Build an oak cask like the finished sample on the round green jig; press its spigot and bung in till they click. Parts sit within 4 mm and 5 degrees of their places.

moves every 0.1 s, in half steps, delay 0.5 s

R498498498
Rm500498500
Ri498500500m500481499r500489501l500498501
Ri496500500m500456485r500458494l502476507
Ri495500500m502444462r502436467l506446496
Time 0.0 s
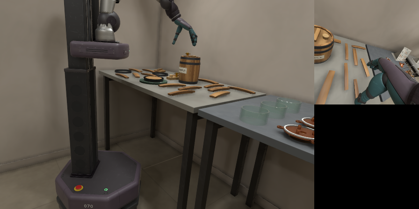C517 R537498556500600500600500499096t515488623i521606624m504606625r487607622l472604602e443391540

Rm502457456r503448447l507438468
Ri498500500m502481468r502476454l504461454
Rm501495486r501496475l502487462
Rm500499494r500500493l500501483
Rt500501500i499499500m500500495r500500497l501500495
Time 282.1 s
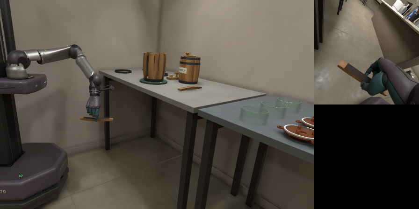C517 R414615536500600500515500401009t515530624i515563626m507545563r490543556l478542551e353524621

R498438498e498446500
R498442498e498448500
R498450498e500454500
R500450500e500454500
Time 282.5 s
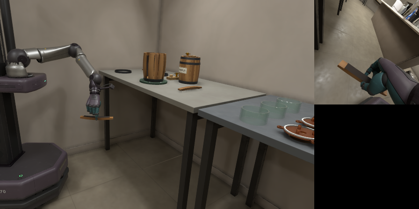C517 R414612536500600500515500401009t515530624i515563626m507545563r490543556l478542551e353521621

R500452500e500454500
R500452500e500456500
R498454498e500458500
R498458498e502460500
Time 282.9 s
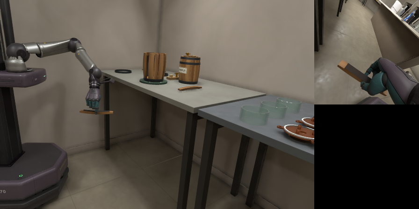C517 R414602536500600500515500401009t515530624i515563626m507545563r490543556l478542551e353512621

R498452498e500454500
R498454498e502454500
R498450498e500452500
R498452498e500454500
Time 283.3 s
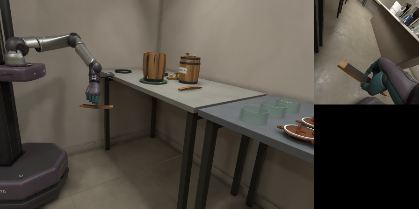C517 R414593536500600500515500401009t515530624i515563626m507545563r490543556l478542551e353504621

R498452500e500456500
R498450500e500454500
R498450498e500452500
R498452498e502454498
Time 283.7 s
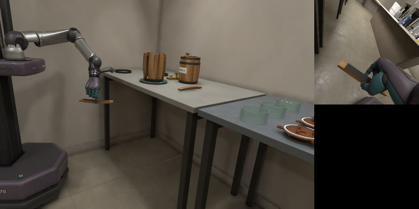C517 R414585536500600500515500401009t515530624i515563626m507545563r490543556l478542551e353495621

R498452498e502454498
R500452498e502454500
R500450498e502452500
R498444498e500448500
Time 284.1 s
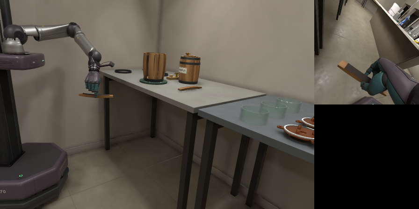C517 R414577536500600500515500401009t515530624i515563626m507545563r490543556l478542551e353487621

R498446498e500448500
R498452500e500452500
R498462500e502460498
R498472498e502470500
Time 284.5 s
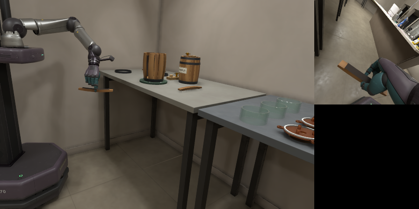C517 R414568536500600500515500401009t515530624i515563626m507545563r490543556l478542551e353478621

hold
R498492498
hold
hold
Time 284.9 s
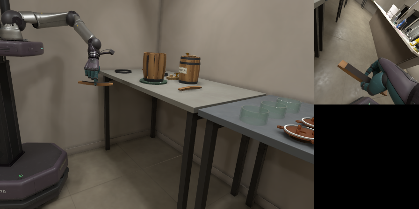C517 R414559536500600500515500401009t515530624i515563626m507545563r490543556l478542551e353469621

R493492473500506500500
R487486442500514500500
R479480400500524500500
R473474371500532500500
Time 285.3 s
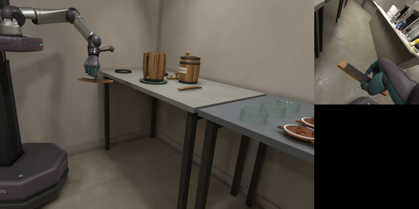C517 R414556536500600500515500401009t515530624i515563626m507545563r490543556l478542551e354465621

R469470355500536500500e569496418
R468468346500538500500e571504408
R468468345500538500500e567506402
R468468345500538500500e565508392
R467470348500538500500e557510390
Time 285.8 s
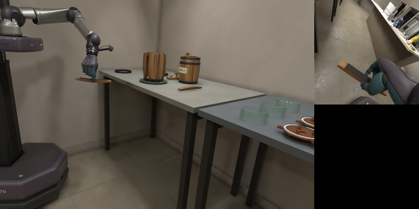C517 R413554527500600500508500400009t515530624i515563626m507545563r490543556l478542551e358464617

R468472359500536500500e549514389
R473476383498528500500e537516404
R481482415498520500500e524512428
R488490452e511506461
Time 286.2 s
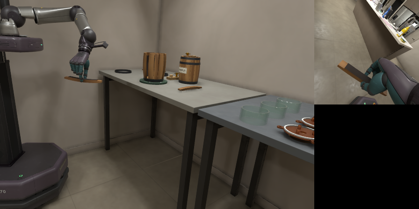C517 R407549501499600500484500401009t515530624i515563626m507545563r490543556l478542551e370464601

R494494481e504502484
R498498498500502498500e500500498
Re500502502
hold
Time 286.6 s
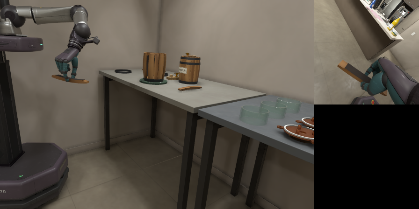C517 R402544475499600500463500407009t515530624i515563626m507545563r490543556l478542551e379466581

R498498500
hold
hold
R496498499
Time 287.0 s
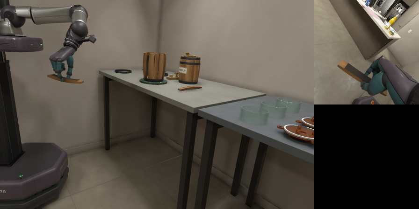C517 R400543469500600500459500409009t515530624i515563626m507545563r490543556l478542551e381466576

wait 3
B502499501
B507496504
B514492509
B521488514
B528485519
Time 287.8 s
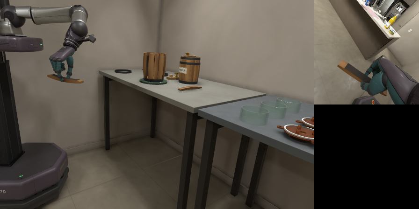C517 R400543469500600500458500409009t515530624i515563626m507545563r490543556l478542551e381467576

B534481523
B540478526
B545475529
B550473533
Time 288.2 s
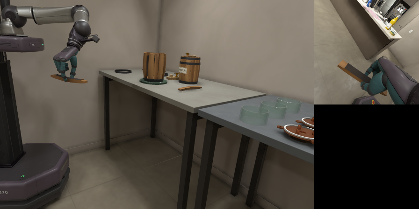C517 R406542470500600500460500408009t515530624i515563626m507545563r490543556l478542551e383467576

B554471536
B557470538
B559469539
B561468540
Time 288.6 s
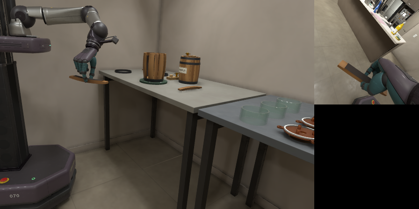C517 R428543472500600500467500406009t515530624i515563626m507545563r490543556l478542551e397467577

B562467541
B562467541
B561468540
B559469539
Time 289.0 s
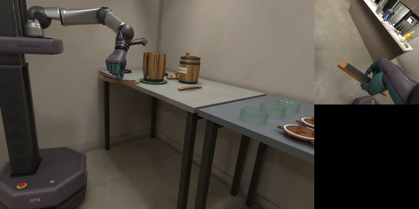C517 R462543479500600500478500403009t515530624i515563626m507545563r490543556l478542551e419467579

B556470537
B553471535
B549473532
B544476529
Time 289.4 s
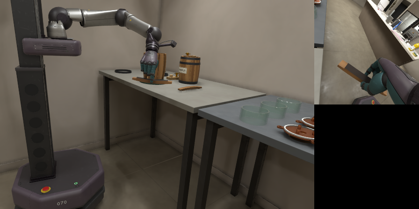C517 R499543491500600500490500401009t515530624i515563626m507545563r490543556l478542551e443467585

B538479525
B532483522
B526486518
B519489513
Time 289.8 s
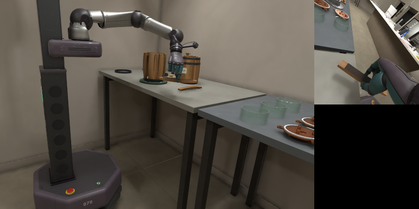C517 R531543506500600500501500400009t515530624i515563626m507545563r490543556l478542551e465466593

B512493508
hold
hold
hold
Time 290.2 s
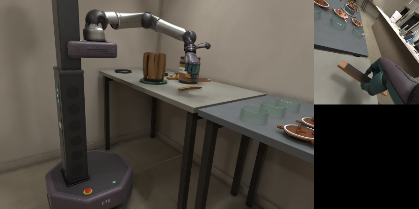C517 R551543518500600500509500400009t515530624i515563626m507545563r490543556l478542551e480466600

hold
hold
hold
hold
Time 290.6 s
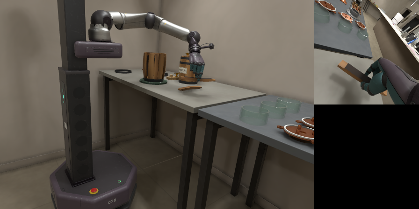C517 R556543521500600500511500401009t515530624i515563626m507545563r490543556l478542551e484466603

R498514498
R498530500
R498542500
R500544500
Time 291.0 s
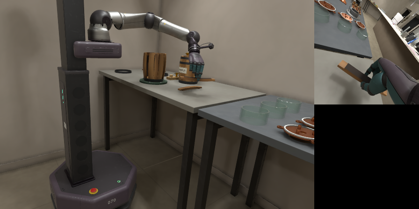C517 R556543521500600500510500401009t515530624i515563626m507545563r490543556l478542551e484467603

R500544498
R498544498
R498544498
R498544500
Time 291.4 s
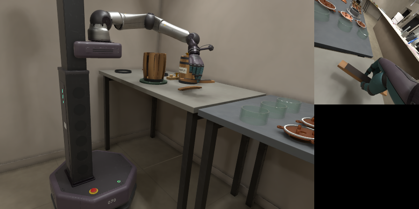C517 R555546521500600500510500401009t515530624i515563626m507545563r490543556l478542551e485468603

R498550500
R498548498
R498534498
Re498518502
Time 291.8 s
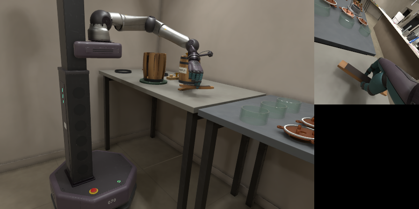C517 R556554521500600500511500401009t515530624i515563626m507545563r490543556l478542551e486472602

hold
hold
hold
hold
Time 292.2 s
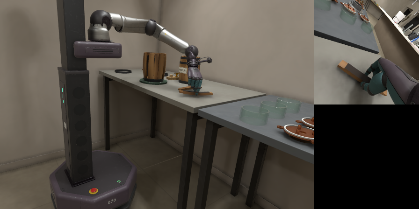C517 R556563521500600500511500401009t515530624i515563626m507545563r490543556l478542551e487477601

Rt501517495i503482494
hold
R498500498
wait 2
Rt501509498i501491498
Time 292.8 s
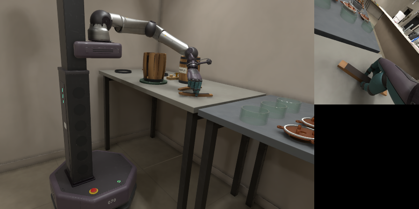C517 R556564521500600500511500401009t515530624i515563626m507545563r490543556l478542551e487479602

Rt501500500i500499500
R498498498t500498500i500502500
Rt500496500i500504500
Rt500493499i500508499m500500502r500499502l500499501
Rt500494500m500497504r500497503l500500503
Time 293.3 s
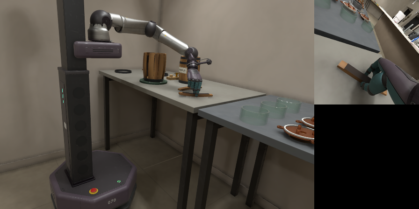C517 R555564521500600500511500401010t515529624i516563626m507545563r490543556l478542551e487479601

Rt500497500i500504500m500500507r500498506l501498505
Rm500500506r500499504l500499503
Rm500500506l501498504
Rm500500505r500501504l500499504
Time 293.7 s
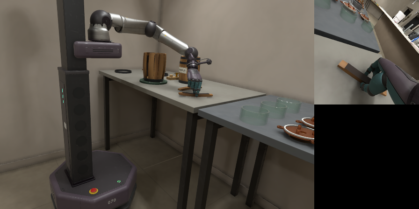C517 R555564521500600500511500401014t515526625i515566626m507545563r490543556l478542551e487479601

R498486500m500500502l501499503
R498464500m500500502r500500502l500500502
R498440502500498500500r500500502
R495424505500496498500r500499501
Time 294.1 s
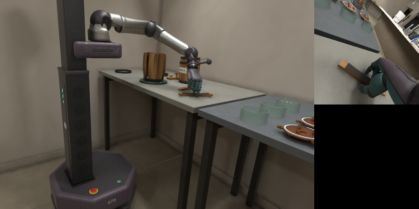C517 R555564521500600500511500401021t515522624i515572626m507544570r490540561l478540555e487479601

R485428524501488496500
R467450550501474492500
R449476580504460486500e422424554
R434490602506446483500e409396547
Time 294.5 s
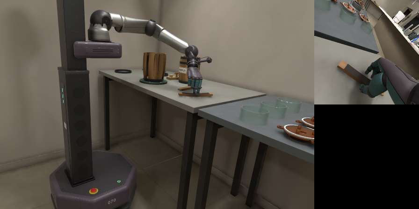C517 R555561521500600500511500401021t515522624i515572626m507543573r490541565l479539559e487478602

R429502608508442483500
R432514600508446485500
R450528576506460489500
R472538545503476492500
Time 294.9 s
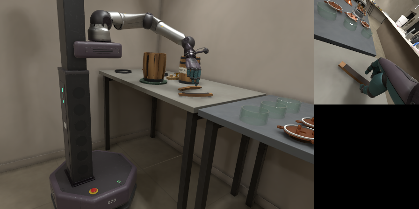C517 R552550527503600501521500402021t515522624i515572626m507543574r490540566l478539559e481467606

R487534521
R497522506
hold
hold
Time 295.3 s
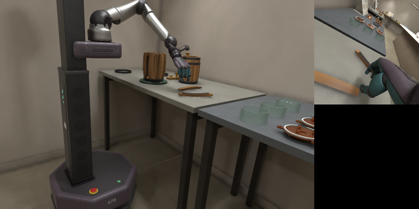C517 R541551546512599508552501415021t515522624i515572626m507543574r490540566l478539559e468445610

hold
R492514497t500499500i500501500
R489530494
R489540494
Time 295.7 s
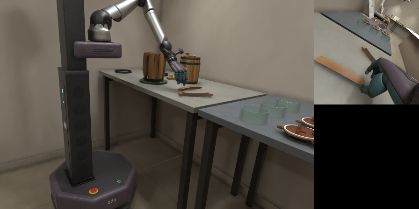C517 R539556551514599510558500419021t515522624i515572626m507543574r490540566l478539559e472436601

R495538495t500499500
R496526497
hold
hold
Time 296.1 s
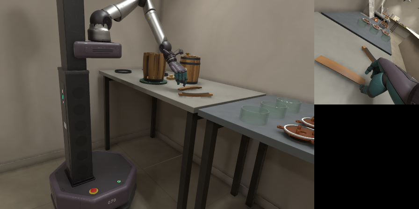C517 R538558551514599510558500419021t515522624i515572626m507543574r490540566l478539559e473436600

hold
R498500498t500505500i500494500
hold
Rt500505500i500494500
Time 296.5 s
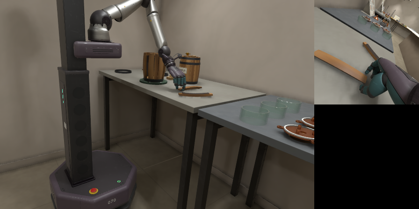C517 R537564550514599510558500419022t515521624i515573626m507543574r490540566l478539559e479437595

Rt500505500i500494500
Rt500504500i500494500
Rt500504500i500494500
Rt500502499i500496499
R500496500t500507498i501492497m500500499r500500499l500500499
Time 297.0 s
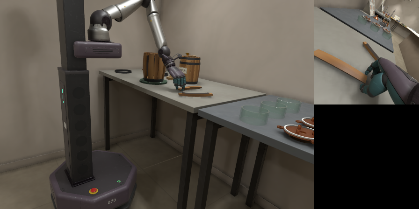C517 R537564550514599510558500419017t515524624i515569626m507543574r490540566l478539559e479437595

R500474500t501512497i502488496m500500497r500500497l501500497
R502446500t501514496i502488496
R502418500i502488496m500500497r500500497
R506402503500500502500m500500497r500500497l501500498
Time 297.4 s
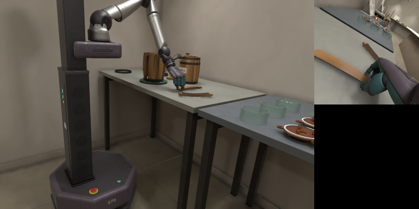C517 R537564550514599510558500419011t515527625i515564626m507543574r490540566l478539559e479437595

R507396505i502487496m500500497l501500498
R513394510m500500497r500500497l500500498
R517396512498500502500m500500497r500500497l500500498
R522398515
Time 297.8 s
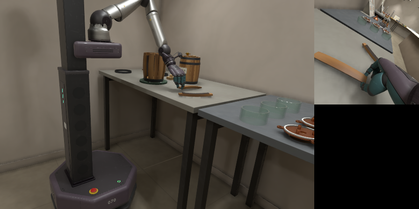C517 R537560550514599510558500419010t515528624i516562625m507543572r490540563l479539557e476435597

R532404520498500502500m500500497r500501498l500501498
R537410523
R534416521
R524418515500500502500t501512497m500501498r499501499l500501499e483500508
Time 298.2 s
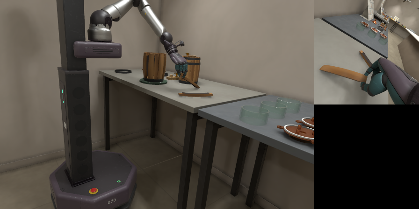C517 R539542551513599510558501419009t515529624i516562625m507544568r491540560l479539555e461435609

R513424508e483494504
R506434503e484488500
R500458498500500500500r500501499l500501499e488488496
hold
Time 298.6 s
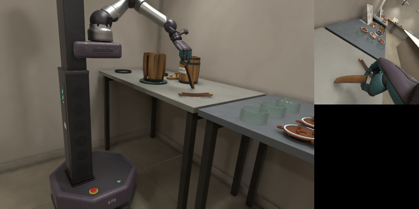C517 R544525555512599509558500419009t515529624i516562625m507544565r491541558l479540552e452436614

hold
hold
hold
hold
